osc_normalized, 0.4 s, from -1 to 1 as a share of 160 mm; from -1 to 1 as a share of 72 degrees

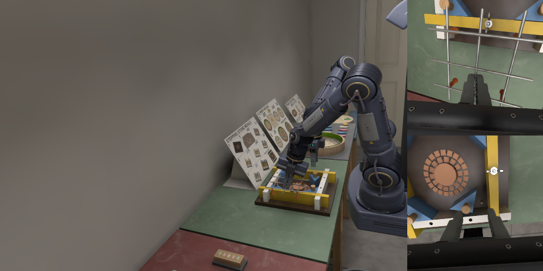R 326 -61 958, 0 -1 -100, -2 -100 1, 42. L 391 203 961, 28 4 -96, -96 1 -28, 3. Base. Camera 100 1275 1564, 49 -82 -30, -87 -48 -13

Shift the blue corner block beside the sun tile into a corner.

[-0.029, 0.100, -0.026, 0.000, 0.000, 0.000, 0.24, 0.000, 0.000, 0.000, 0.000, 0.000, 0.000, 1.00, 0.000, 0.000, 0.000]
